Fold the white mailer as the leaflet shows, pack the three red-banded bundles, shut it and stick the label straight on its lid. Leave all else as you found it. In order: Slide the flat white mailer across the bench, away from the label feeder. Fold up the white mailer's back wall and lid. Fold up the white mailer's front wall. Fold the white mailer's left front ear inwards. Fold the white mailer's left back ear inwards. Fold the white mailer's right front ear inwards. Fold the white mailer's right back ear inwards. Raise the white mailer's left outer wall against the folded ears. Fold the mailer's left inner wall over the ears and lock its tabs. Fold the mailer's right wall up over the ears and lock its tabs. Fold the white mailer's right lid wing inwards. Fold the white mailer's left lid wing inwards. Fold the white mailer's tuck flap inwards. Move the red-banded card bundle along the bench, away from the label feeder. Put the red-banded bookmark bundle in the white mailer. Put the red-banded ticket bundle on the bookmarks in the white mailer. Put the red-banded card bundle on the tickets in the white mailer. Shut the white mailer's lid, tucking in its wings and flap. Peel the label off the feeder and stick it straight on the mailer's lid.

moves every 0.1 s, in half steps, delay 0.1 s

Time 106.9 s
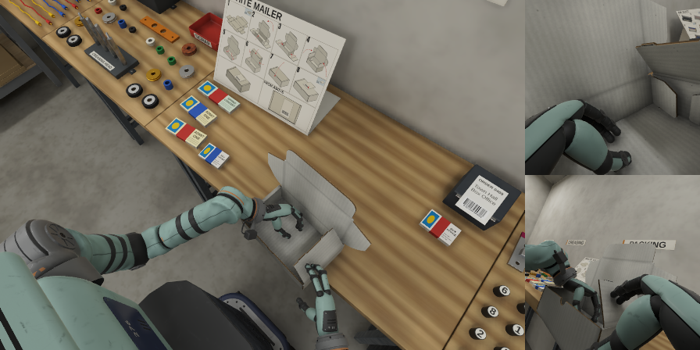C562 R507688275460563567529440574074t513496604i518583605m503583605e493688163 L502703312538582457417510444023t512479605i517443605m503443605e399693300

R507508521483488469500e538500527 Lm498494504
R506508520483490469500e531502528
R506506514487494479500
hold
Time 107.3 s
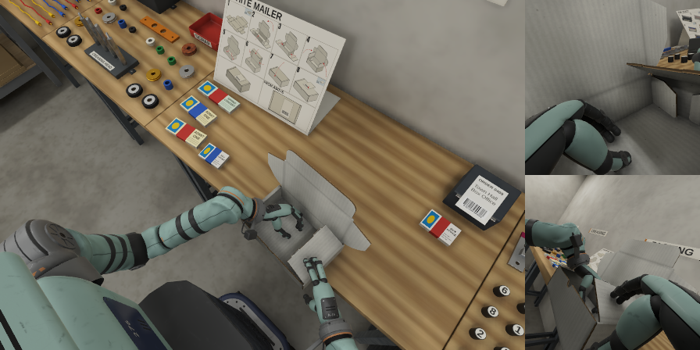C562 R508690278472578555508444583074t513496604i518583605m503583605e502688168 L502703312538582457417510444023t512479605i517443605m503443605e399693300

Lm498493504
Rm500499500
R500502506500500500500t500503500i499499500m500498500
R501504513499498487500t500506500i499495500m500495500
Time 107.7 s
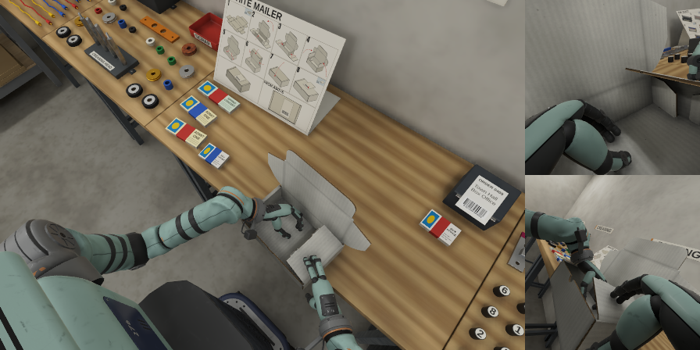C562 R509690278474581553505446584075t513496604i518583605m504584605e503688169 L502703312538582457417509444023t512479605i517443605m504443605e399693300

R504506521499496473500t500506500m500495500
R507508524500494466500t500506500i500496500m500495500
R510510521500492466500t500506500i500496500m500494500
R511510520500492466500t500506500i500496500m500495500
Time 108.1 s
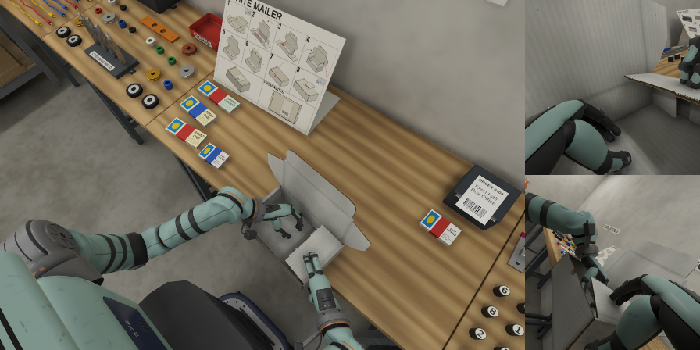C562 R510691281487584553493446584064t513502604i517578605m504579605e504689172 L502703312538582457417509444023t512479605i517443605m504443605e399693300

R511512520501490467500t500506500i500495500m500495500 Lm497493504
R513512518503488472500t500505500i500499500m500498500
R516510518506486475500t500505500i500501500m500501500e520494509
R513510518510484479500t500504500
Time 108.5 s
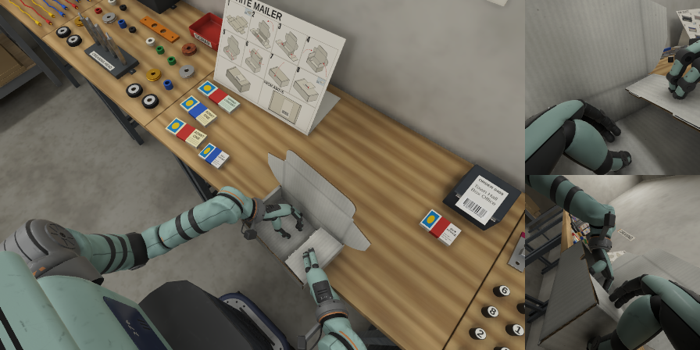C562 R513694285504584554474448582053t513509604i518575605m504574605e508688175 L502703312538582457417509444023t512479605i517443605m504443605e399693300

R513508518511484480500t500504500
R513510516513484482500t500506499i500494500m500497500
R513512516511482483500 Lm497492504
R511510514500486483500
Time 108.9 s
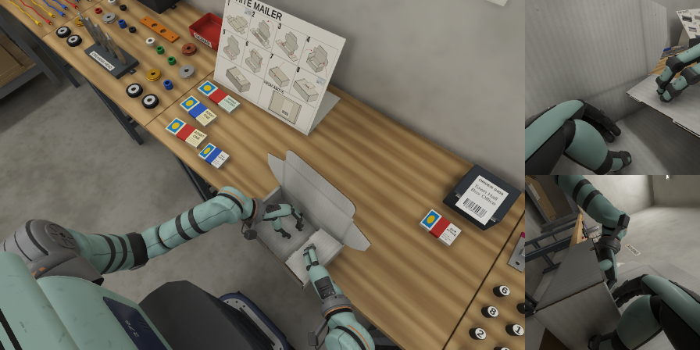C562 R515696289509578562456447572053t513510604i518577605m504575605e514685175 L502703312538582457417509444023t512479605i517443605m503443605e399693300

R508508511487490482500t501506500
R506508508479492482500
R506508506476494479500
R506510506475496480500t500505500i500493500m500497500 Lm498493504
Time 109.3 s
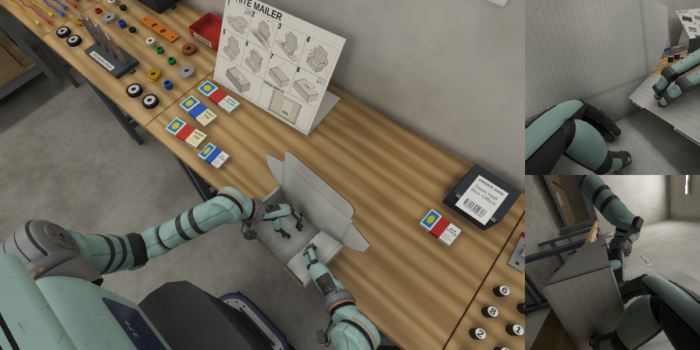C562 R517697290514580559442458570048t513513604i517575605m504572605e521682178 L502703311538582457417510444023t512479605i517443605m503442605e399693300

R504510504475498483500
R503508503476500484500t500504500i500494500m500497500
R501508501476500484500t500505499m500497500
R501508501475500483500i500495500m500497500
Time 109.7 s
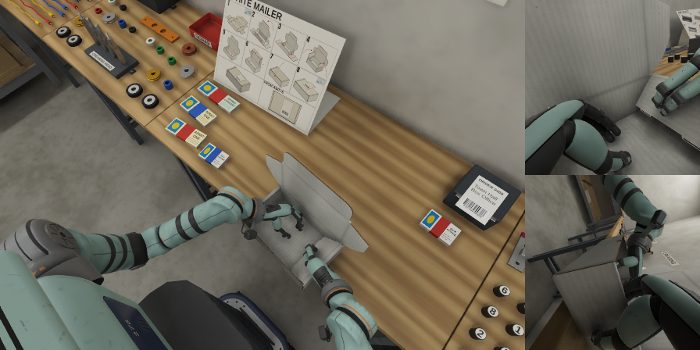C562 R518699290525586544437480575040t513517604i517570605m504570605e526680184 L502703312538582457417509444023t512479605i517443605m504443605e399693300

R503508500473500482500t500504499e516494538
R503506500473500482500t500503500i500495500m500498500
R503506500475500483500m500498500 Lm497492504
R504506501482500484500t500502500i500496500m500497500
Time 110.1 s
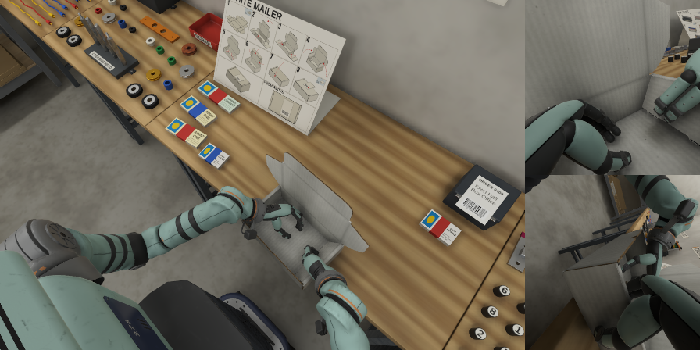C562 R519701289537589528435503576033t513522603i517568605m504567605e529678192 L502703312538582457417509444023t512479605i517443605m504443605e399693300

R506504503490500487500t500502500i500496500
R506502503t500502500m500498500
Rt500502500i500496500m500498500 Lm497491504
Rt500502500i500495500
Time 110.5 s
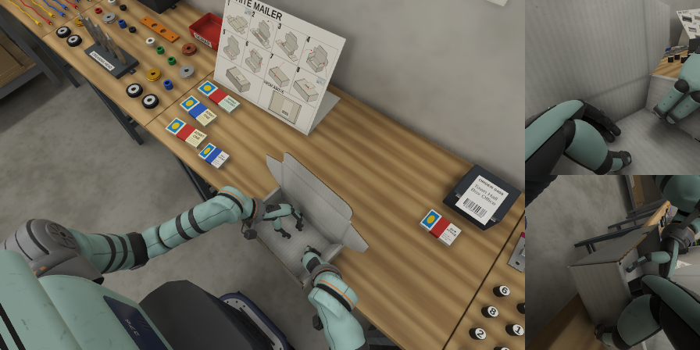C562 R519702289545587520436516575029t513524603i517566605m504564605e531677196 L502703312538582457417509444023t512479605i517443605m504443605e399693300

R501500501 L501500501500500500500
hold
hold
Rt500505499i500495500m500497500 Lm499495502
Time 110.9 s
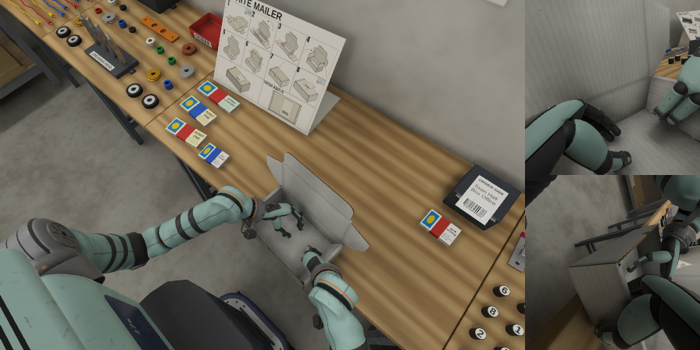C562 R520702289545587520436516575027t513524604i517565605m504563605e531677196 L503703312539581457418510444025t512479605i517443605m502440607e398693300

Rt500506498i500494499 Lm499495501
R503500497501500501500t500507498i500493499 L499508499499500504500m499496501
R507502493503500503500t501509498i500492499m500497499 L500516497499500507500
R507502490506500503500i500492499m500496499 L500520497m499498501
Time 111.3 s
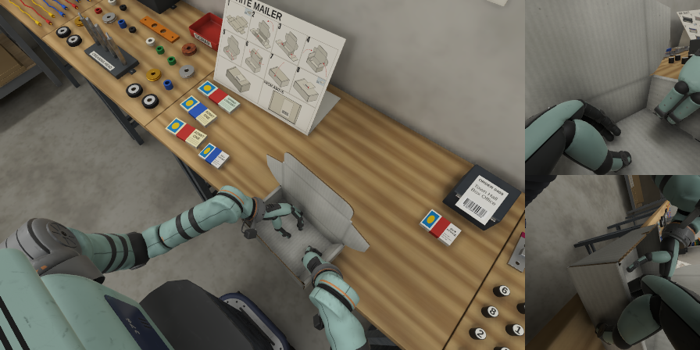C562 R520702289544588520436514576024t513526603i517564605m504562605e531677196 L503703312539581457418509444025t512479605i517443605m503440607e399693300

R508502489508500506500t501508498i500491499m500495499 Lm499498501
R510502490508500508500t501508497i500489498 L499518496m499499501
R510502490507500507500i500487498m500493498
R510502493507500504500t502508497i500486497m500492497 Lm498500502
